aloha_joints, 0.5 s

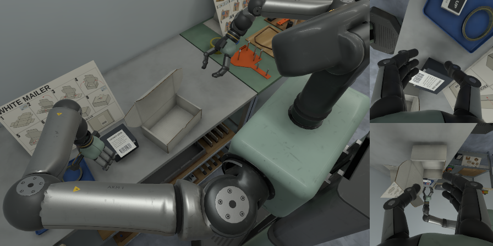R joints 96 77 -100 109 -53 34 -53, 488 -260 221, 8 72 -69, -99 -3 -14, 46, tips 0 -33 145, 23 31 147, 0 31 146, -23 31 147. L joints 106 47 -120 94 -70 11 -25, 552 317 128, 0 -3 -100, 95 32 -1, 54, tips 0 37 145, 23 -35 147, 0 -34 147, -23 -35 147. Torso joints 772. Base. Camera 37 375 961, 39 -40 -83, -73 -68 -2
[1.857, 0.829, -2.102, 1.647, -1.216, 0.184, -0.442, 0.43, 0.000, 0.037, 0.145, 0.023, -0.035, 0.147, 0.000, -0.034, 0.147, -0.023, -0.035, 0.147, 1.672, 1.350, -1.745, 1.902, -0.928, 0.602, -0.929, 0.36, 0.000, -0.033, 0.145, 0.023, 0.031, 0.147, 0.000, 0.031, 0.146, -0.023, 0.031, 0.147, 0.772, 0.000, 0.000, 0.000]

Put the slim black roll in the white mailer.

[1.740, 0.658, -2.193, 1.017, -1.183, 0.380, -0.494, 0.27, 0.000, 0.026, 0.145, 0.023, -0.024, 0.147, 0.000, -0.024, 0.147, -0.023, -0.024, 0.147, 1.672, 1.351, -1.744, 1.902, -0.929, 0.602, -0.929, 0.36, 0.000, -0.032, 0.145, 0.023, 0.031, 0.147, 0.000, 0.030, 0.147, -0.023, 0.030, 0.147, 0.772, 0.000, 0.000, 0.000]
